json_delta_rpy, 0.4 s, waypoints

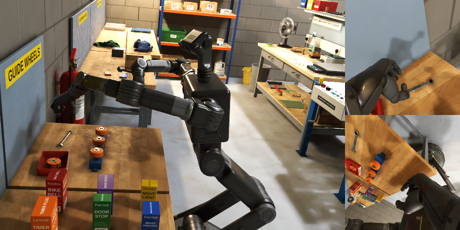R 336 -203 193, 0 100 0, 0 0 -100, 17, tips 15 24 124, 15 70 125, 7 43 74, -10 40 66, -21 39 59. L 661 -46 129, 0 -17 -99, -99 12 -2, 15, tips 17 -26 106, 17 -69 107, 7 -43 74, -10 -40 66, -21 -38 59. Base. Camera 372 1543 782, -12 -92 -36, -99 10 10

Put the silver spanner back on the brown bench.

{"done": true}
